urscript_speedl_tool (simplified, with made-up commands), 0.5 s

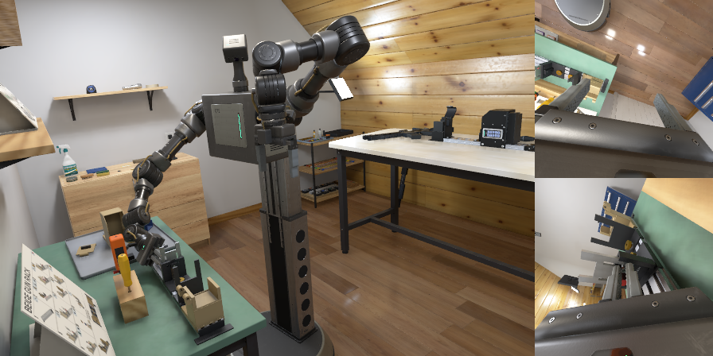R -413 591 1155, 68 22 -70, -52 82 -24, 10. L 4 245 953, 0 100 0, 67 0 -75, 110. Base. Camera 1527, -2 27 96, 100 9 0

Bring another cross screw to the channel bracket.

right: speedl(in_tool([-0.003, -0.003, 0.003, 0.00, 0.00, 0.00]), a=5)
right: rq_move(255)
left: speedl(in_tool([0.000, 0.000, 0.000, 0.00, 0.00, 0.00]), a=5)
left: rq_move(0)
set_base([0.000, 0.000, -0.002])
